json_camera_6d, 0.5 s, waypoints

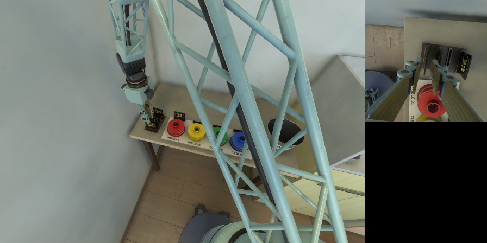R -199 -27 825, 0 62 79, 32 -75 58, 23. Base. Camera 758, 0 -62 -79
{"arm": {"position": [-0.199, -0.027, 0.825], "rotation": [-0.946, -0.253, 0.203, 0.325, -0.746, 0.582], "gripper": 0.023}, "base": [0.000, 0.000, 0.000]}

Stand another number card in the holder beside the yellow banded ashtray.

{"arm": {"position": [-0.199, -0.002, 0.858], "rotation": [-0.947, -0.253, 0.200, 0.322, -0.745, 0.584], "gripper": 0.023}, "base": [0.000, 0.000, 0.000]}
